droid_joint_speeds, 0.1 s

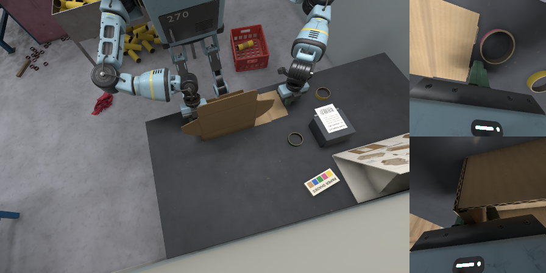R joints 92 27 -95 104 44 -82 81, 509 -102 820, 40 -8 -91, -1 100 -10, 31. L joints 88 50 -83 90 75 -78 41, 517 318 812, 1 0 -100, -2 100 0, 0. Torso joints 443. Base. Camera 985 -79 1692, -43 -1 -90, 25 96 -12

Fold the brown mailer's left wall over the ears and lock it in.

[0.00, 0.00, 0.00, -0.01, 0.00, 0.00, 0.00, 0.72, 0.00, -0.03, 0.00, 0.05, -0.02, -0.02, 0.07, 1.00, 0.000, 0.000, 0.000, 0.00]
